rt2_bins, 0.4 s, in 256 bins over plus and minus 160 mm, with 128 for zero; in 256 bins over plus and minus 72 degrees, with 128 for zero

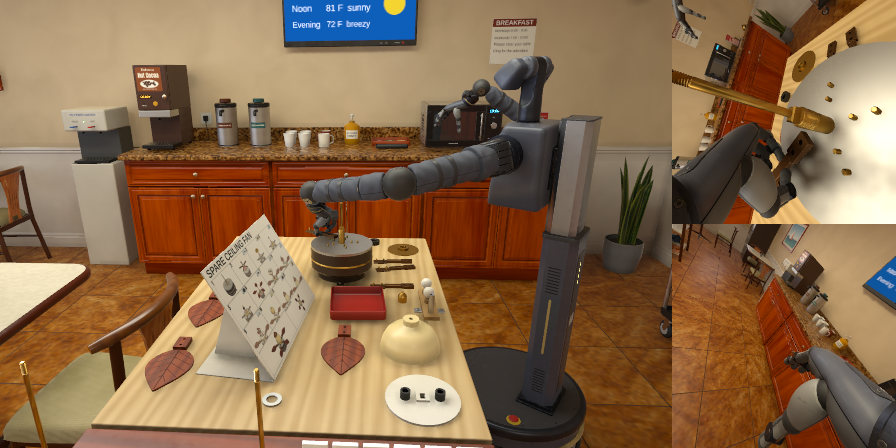R 520 -370 1175, 17 0 -99, 99 0 17, 96, tips 15 -12 123, 21 106 124, 4 106 125, -13 107 122, -28 104 102. L 570 447 879, 38 -3 -92, 6 100 0, 4, tips 18 -33 107, 18 -59 108, 6 -45 63, -10 -43 56, -22 -41 51. Base. Camera -458 1603 1437, 61 -73 -32, -77 -64 -1

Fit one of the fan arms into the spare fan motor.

0 128 128 128 128 128 128 0 128 128 128 128 128 128 128 128 128 128 128 128 128 128 128 128 128 125 128 128 128 255 128 128 128 128 128 128 128 128 128 128 128 128 128 128 128 128 128 128
